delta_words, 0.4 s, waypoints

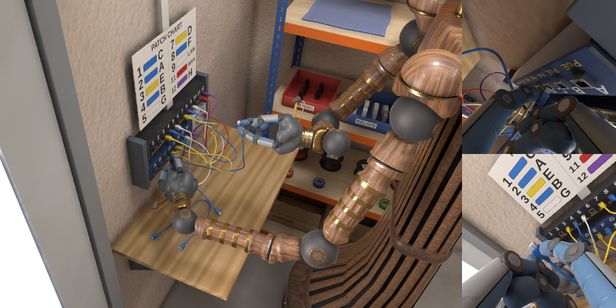R 84 805 1040, -97 3 26, 3 100 -1, 0, tips 0 21 147, 14 1 181, 0 -24 105, -14 1 181. L -151 1041 1128, -22 -1 97, -96 -14 -22, 0, tips 0 -21 146, 13 0 182, 0 25 104, -13 4 181. Base. Camera 1254, 3 66 75, 100 -5 0

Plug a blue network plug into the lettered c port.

R right 0t500504494i488500494m500499507r513500493 L left 3 cw 4t500495494i486500492m500500506r512500493 B500500500
